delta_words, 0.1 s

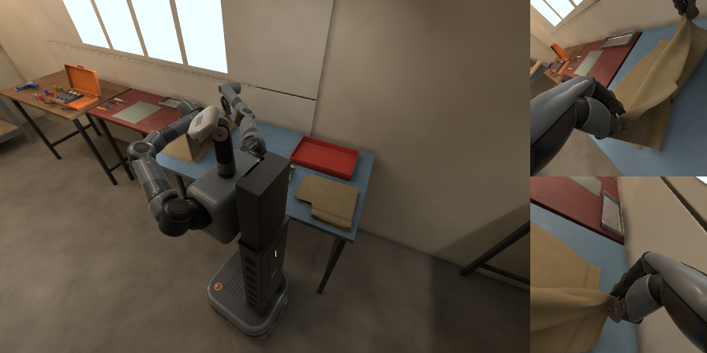R -265 839 1514, 0 100 0, -64 0 77, 0, tips 17 31 123, 24 48 124, 6 47 125, -13 48 121. L -405 753 1122, 1 100 0, 53 0 -85, 0, tips 17 -41 124, 25 -59 125, 6 -57 125, -13 -53 121. Base. Camera 965, 1 70 71, 100 -1 0

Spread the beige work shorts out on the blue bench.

R right 0 tipaway 0t503530488i499483492m500492495r500501500 L right 0 tipaway 0 close 1t504470485i498517493m500509495r500501500 B500500500
